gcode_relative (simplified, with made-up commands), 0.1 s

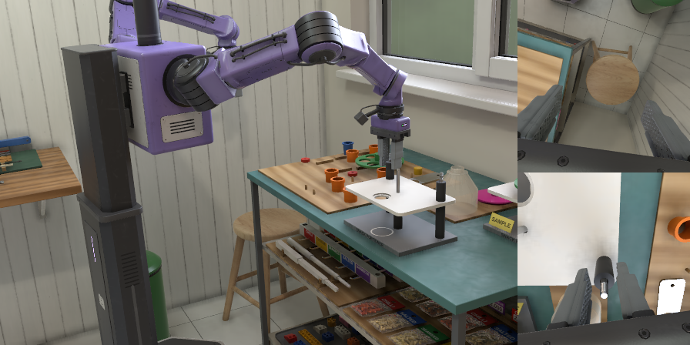R 537 -355 151, 0 0 -100, -7 100 0, 32. L 454 354 266, 0 0 -100, 0 100 0, 94. Base. Camera -528 -1541 634, 47 83 -30, 86 -51 -7

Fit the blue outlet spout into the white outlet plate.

T1 G91 G1 X-1.5 Y-0.2 Z14.1
